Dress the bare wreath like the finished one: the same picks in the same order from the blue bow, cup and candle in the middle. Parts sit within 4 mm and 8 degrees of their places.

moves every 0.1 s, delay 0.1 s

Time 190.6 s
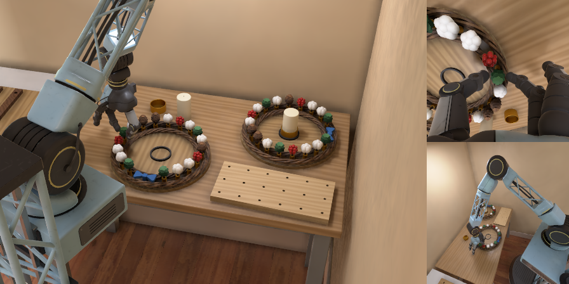C540 R436802629500600500425500567038t500468675i530602672m500529677r470603672e470637575

R500474499t500501500i500514490r500513490
R499470500i500508494r500509493
R500473500i500505496r500505496e504486485
R500480500r500503498e505491489
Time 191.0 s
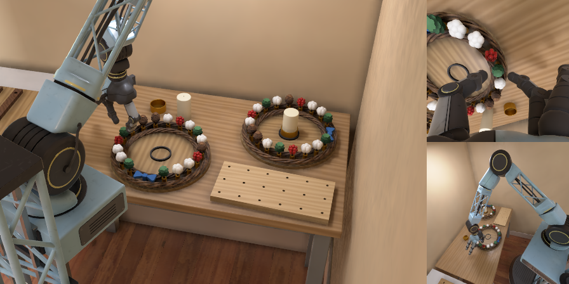C540 R436793629500600501425500567042t500466676i530622659m500532678r470622659e471631569

R501490500
R500496500i500501499
hold
hold
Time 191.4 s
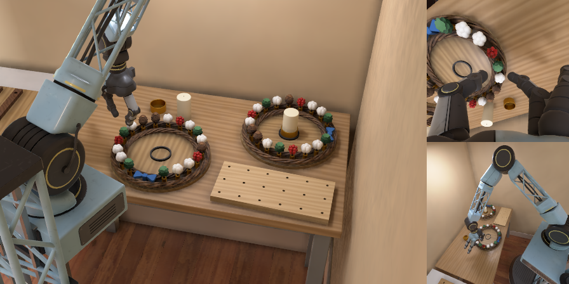C540 R436788629500600500425500567042t500466676i530624657m500531678r470625657e472628566

Rt500499501m500501500
Rt500491504i500496504m500509503r500495504
Rt500472506i500485511m500527505r500487510
Rt500454503i500475517m500541503r500476516
Rt500450497i500476515m500549497r500475515
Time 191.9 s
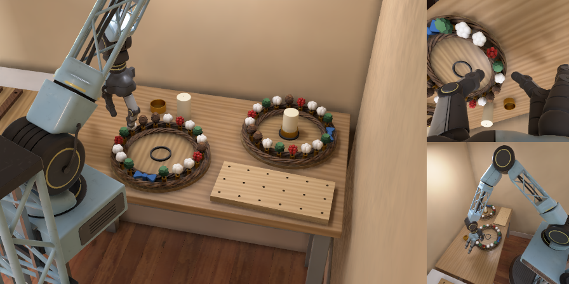C540 R436788629500600500425500567071t500453680i530617664m500547683r470617663e472628566

Rt500465495i500479511m500536495r500477512
hold
Rt500490497r500493503
Rt500493498
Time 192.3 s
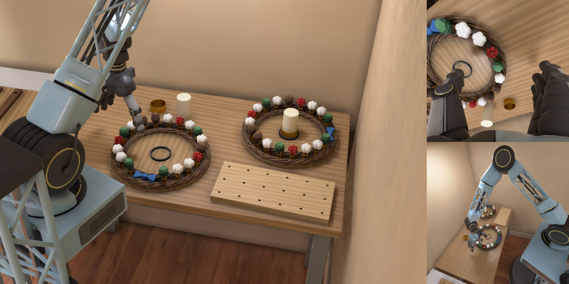C540 R436788629500600500425500567152t500412677i530593677m500589679r470592677e472628566

Rt500496499i500498501
R502500504500501500500t500502499i500495500m500497499r500495500
R505500511500502500500t500508500i500492501m500493500r500492501
R509500519500503500500t500510500i500490500m500491500r500490500
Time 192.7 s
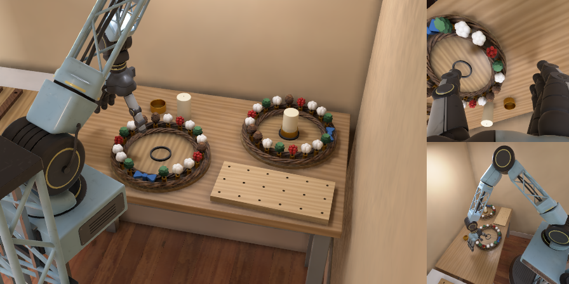C540 R436788630500600500426500567152t500410676i530588678m500588678r470588678e472628566

R511500525500504500500t500511500i500490500m500490500r500490500
R513500529500504500500t500509500i500489500m500490500r500489500
R514500533500504500500t500508500i500489500m500490500r500489500
R516500537500505500500t500506500i500489500m500490500r500489500
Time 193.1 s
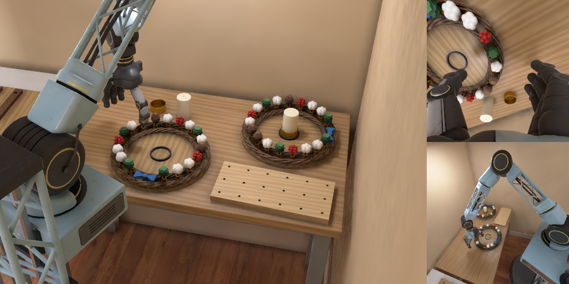C540 R441788640500600500430500571130t500422677i530575678m500575679r470575678e474633569

R517500538500506500500t500506499i500489499m500490499r500489499e506521511
R518500539501506499500t500506499i500489499m500489499r500489499e505521512
R518500539501506499500t500507500i500489500m500489500r500489500
R517500539501505500500t500508499i500489500m500489500r500489500
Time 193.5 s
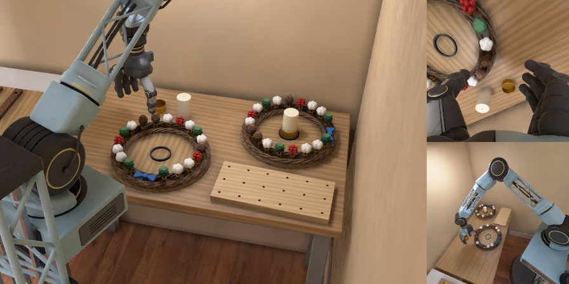C540 R448788656500600500436500576111t500429676i530562678m500563678r470561678e477641574

R517501540501505500500t500509500i500488501m500489501r500488501
R516501537501505500500t500510500i500489500m500488500r500490500
R514501532500505500500t500510500i500495500m500495500r500495500
R512501526500504499500t500511500i500496500m500495500r500496500
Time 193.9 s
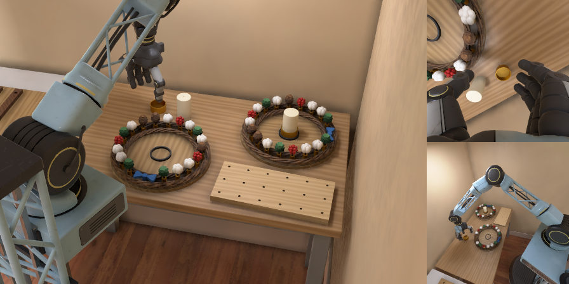C540 R454788671499600500441500581089t500438676i530549678m500550678r470549678e477650580

R510502521501503499500t500511500r500498500
R506503516501502500500t500499500i500499500m500499500r500499500
R505503512501502500500t500505500i500496500m500495500r500496500
R504502508t500501500i500499500m500499500r500499500
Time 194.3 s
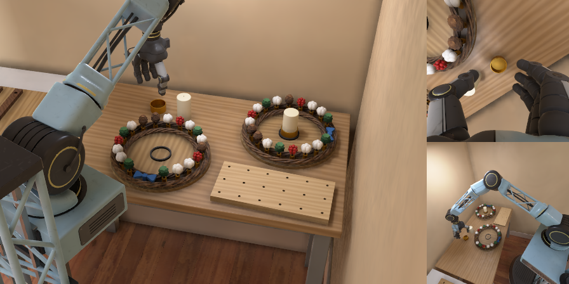C540 R458789679499600500445500583079t500446676i530547678m500547678r470547678e476657584

R502502504t500505500
R501501501t500501500
Rt500506500i500498500m500497500r500497500
Rt500501500i500501500m500501500r500501500
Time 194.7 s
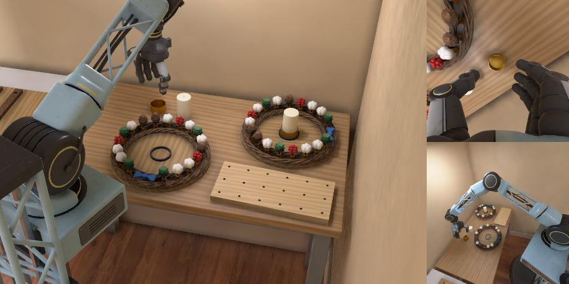C540 R459790681500600500445500584074t500448676i530545678m500546678r470546678e475659585

R500500500t500502500i500500499m500499500r500500499
Rt500501500i500502500m500502500r500502500
R501508499i500501500e504507501
R503520498
R503533498
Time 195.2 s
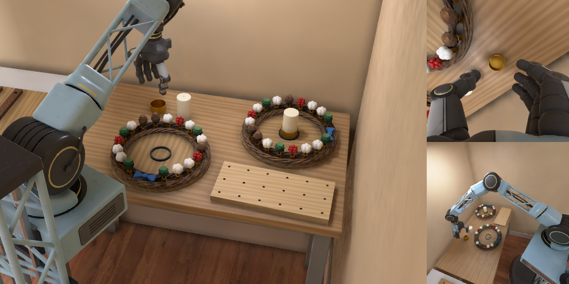C540 R459792681500600500445500584072t500451676i530546678m500546678r470546678e476660585

R501540500
R500539500
R500533500
R500522500
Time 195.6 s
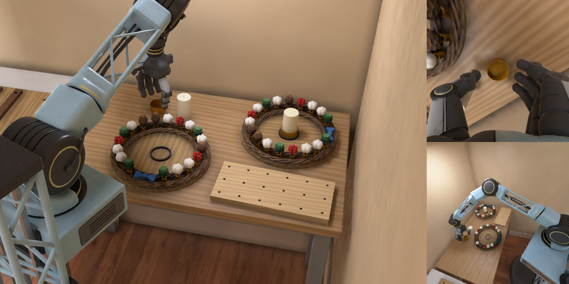C540 R460807681500600500445500584072t500451676i530546678m500546678r470546678e476669588

R499514500
R500506500
hold
hold
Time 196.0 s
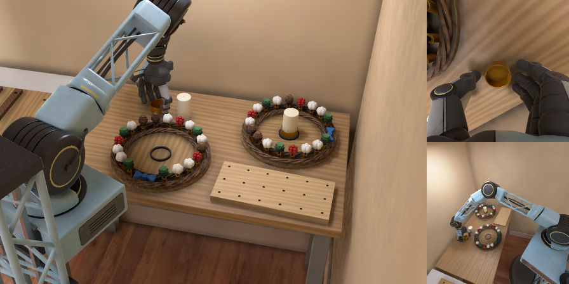C540 R460812681500600500445500584072t500451676i530546678m500546678r470546678e476673590

hold
R500500500m500499500
Rt500504500i500496500m500496500r500496500
R500501500t500507500i500493500m500493500r500493500
Rt500510500i500490500m500490500r500489500
Rt500501500i500499500m500499500r500499500
Rt500507498i500497499m500496499r500497499
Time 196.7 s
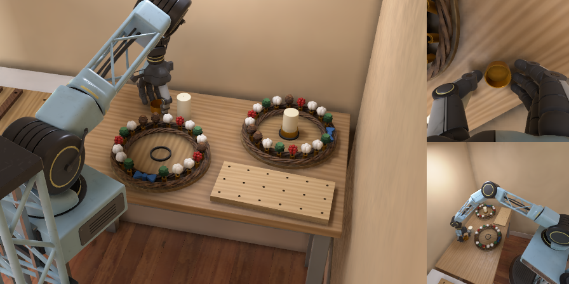C540 R460813681500600500445500584061t500456676i530541678m500541678r470541678e476674590

Rt500502500i500499500m500498500r500498500
Rt500505500i500495500m500495500r500495500
Rt500499500m500496500
Rt500504500i500499500m500498500r500499500
R500498500t500513497i500496499m500494498r500496499
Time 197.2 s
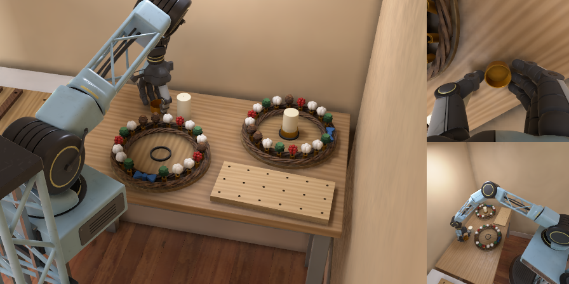C540 R460813681500600500445500584054t500460676i530536678m500538678r470536678e476673590

R500492499t500521495i500493498m500490498r500492498
R500483499t500518495r500493498
R501472496t500514497i500494499m500485497r500494499e505481491
R501463491t500508498i500497500m500485497r500498500e506472487
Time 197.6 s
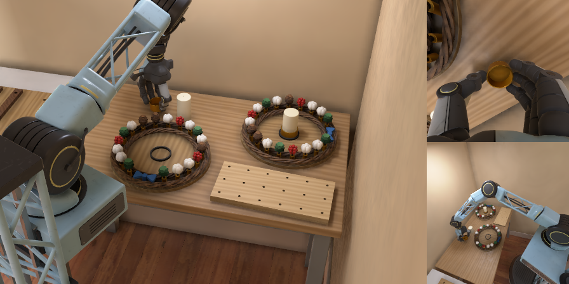C540 R460810681500600500445500584051t500467675i530531676m500541679r470530676e476671589

R502458480t500505499i500500501m500487498e508462480
R503459470t500503500i500503501m500488498r500501501e509456475
R505469459t500502500i500504501m500490499r500503501e511457472
R506480451t500501500e511461471
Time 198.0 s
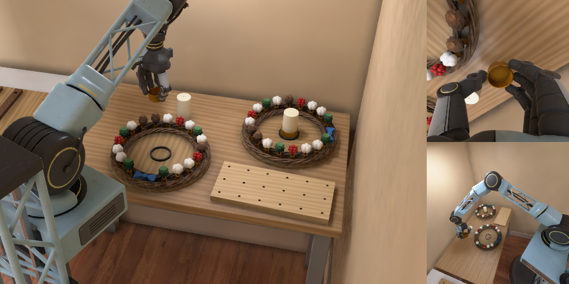C540 R460794673500600501445500584052t500466675i530530677m500541679r470529677e479657582

R505491446t500501500m500492499r500503501e511466471
R505496445t500501500e509470472
R505499445i500501500r500502500e508473474
R506500445e507474474
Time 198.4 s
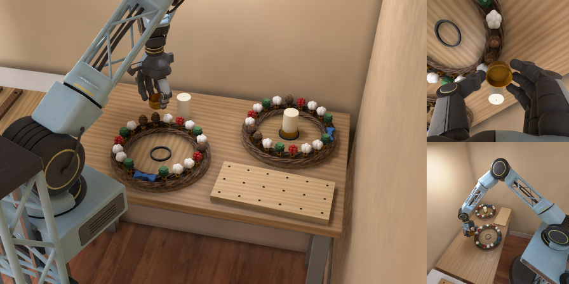C540 R462789653500600501445499584053t500463676i530533677m500540679r470532678e483641570

R506501445e505476475
R506504445t500503499m500492498e504479477
R505512447t500504499m500491498r500499500e503486484
R504520453t500505499i500499500e501493492
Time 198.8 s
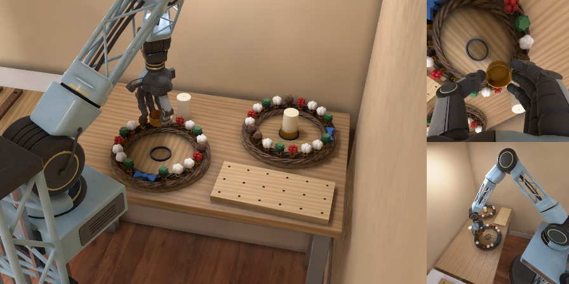C540 R465790630500600501445499584053t500462676i530533677m500539679r470533678e485631559

R503526465t500507499e501503502
R502527479r500499500
R501523490i500499500
R500518497t500506499m500493499
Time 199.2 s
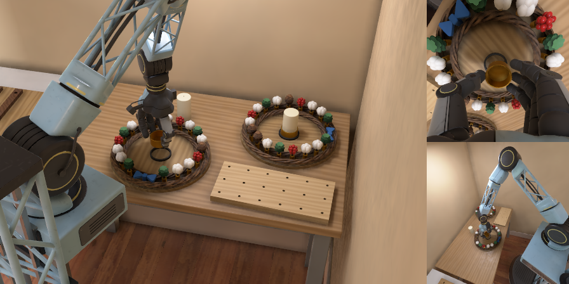C540 R466799616500600500445499584052t500463676i530533677m500538678r470532678e485631559

R500511500t500505499
R500505500t500504499
R500502500i500501500m500493499r500501500
Rt500503499
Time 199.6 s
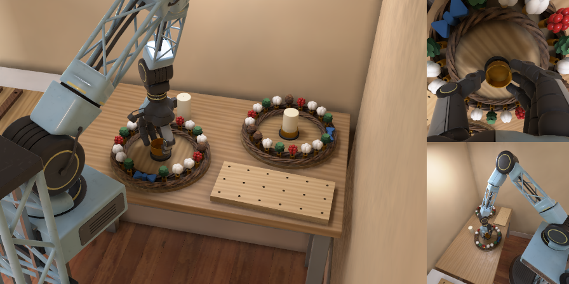C540 R466805615500600500445500584053t500463676i530532677m500539679r470532678e485634562

hold
hold
R501501499t500505499m500492499r500499500
R501503499t500506499i500499500
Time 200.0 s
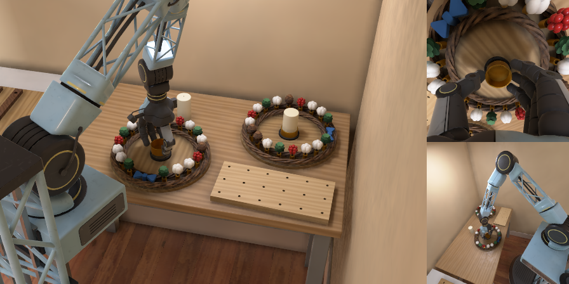C540 R466805615500600500445500584053t500462676i530533677m500538679r470532678e484634563

R501505499t500507499m500491499
R500505500
R500505500t500506499m500492499
R500505500t500505499m500493498
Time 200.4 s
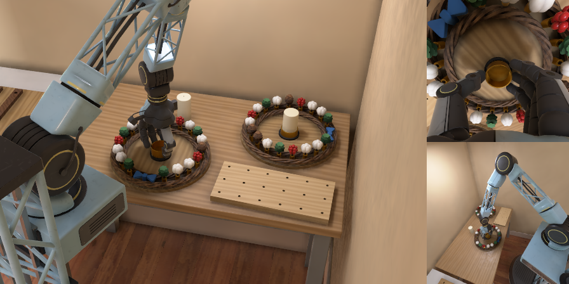C540 R467807615500600500445500584052t500463676i530532677m500539679r470532678e485635564

R500505500t500504499i500501500r500501500
R500503500t500503499
Rm500493499
hold
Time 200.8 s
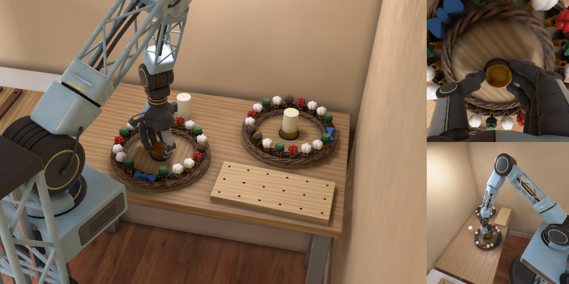C540 R467809615500600500445500584053t500462676i530533677m500539678r470532678e484637565

Rt500506499m500492499r500499500
Rt500507499i500499500m500491499
R500500500t500505499m500493499
Rt500501500m500498500r500501500
R500501500t500499500i500501500m500500499
Rt500498500i500502500m500501500r500502500
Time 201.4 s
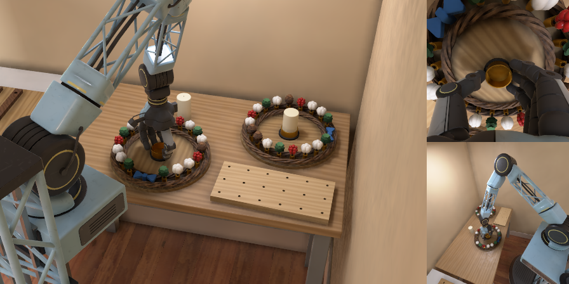C540 R467809615500600500445500584053t500463676i530532677m500539679r470532678e484637565

Rr500502500
R500499500t500498500i500502500m500501500r500502500
R500496500t500497500i500504500m500503500r500504500
R501489501t500494500i500508500m500505500r500508500
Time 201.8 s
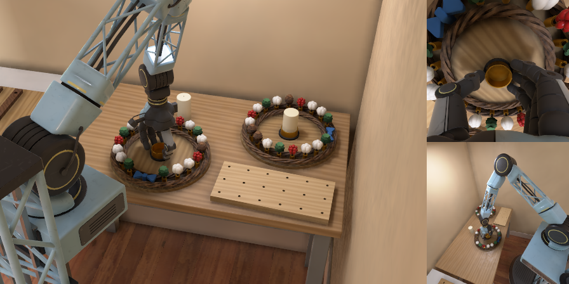C540 R467809615500600500445500584056t500461676i530534677m500540679r470534678e484637565

R501480502t500495500m500504500
R503470508m500501500
R505465515
R508464527r500502501e510492484
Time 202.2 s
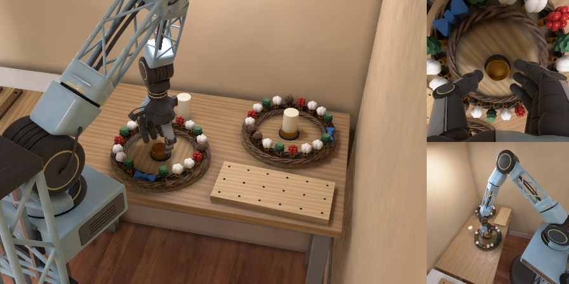C540 R467802616500600500445500584065t500456676i530541677m500544679r470541678e485632561

R511469537i500501501e511501491
R514481546e510513503
R515492550e508522513
R516499552e507527519
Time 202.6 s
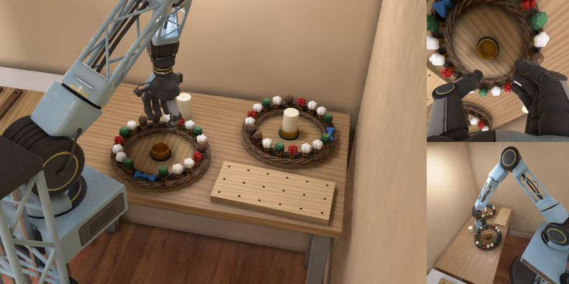C540 R471789630500600500445500584065t500455676i530542678m500544679r470543678e488632557

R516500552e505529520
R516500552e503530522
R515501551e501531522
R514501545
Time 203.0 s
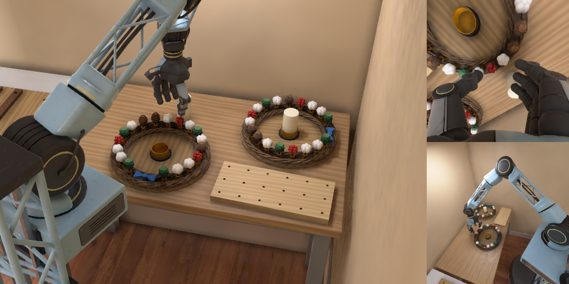C540 R478789651499600499445500584065t500455676i530543678m500544679r470543679e491644565

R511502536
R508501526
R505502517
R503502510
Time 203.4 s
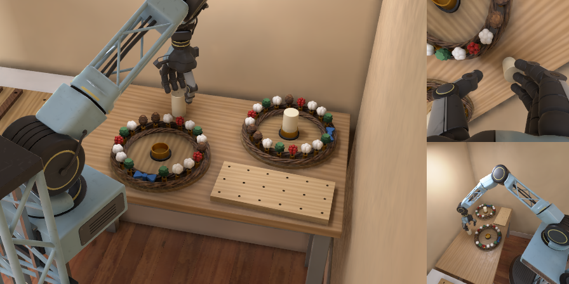C540 R483789666500600499445500584065t500455676i530542678m500544679r470543679e490654572

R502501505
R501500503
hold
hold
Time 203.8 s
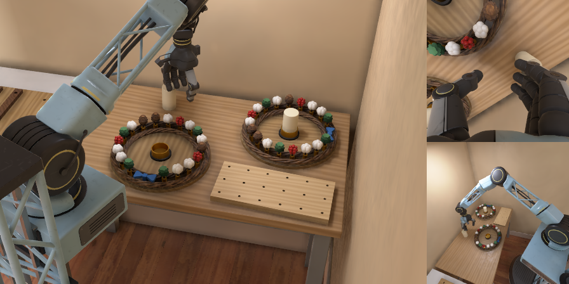C540 R483790669500600500445500584065t500455676i530542678m500544679r470543679e490656574

hold
R495498506
R488497513
R480498522
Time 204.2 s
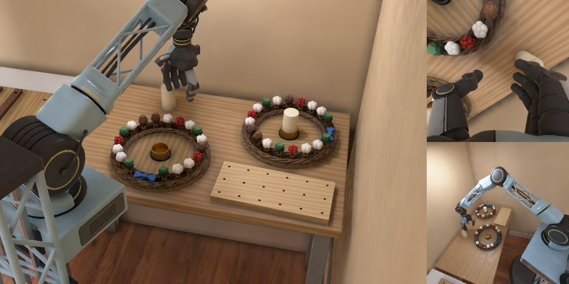C540 R483789670500600500446500584065t500455676i530542678m500544679r470543679e489656574

R476499526
R477500526e484515518
R479501523e486515516
R485501518
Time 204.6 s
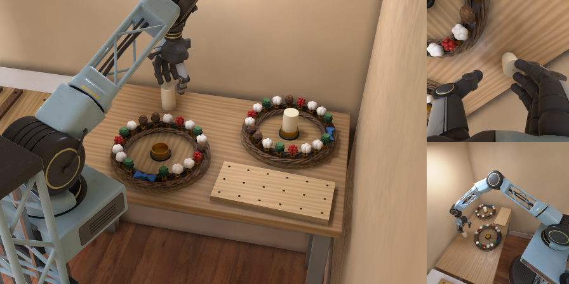C540 R474789680500600500445500584065t500455676i530542678m500544679r470543679e483661581

R489502513
R493501508
R497501503
R499501501
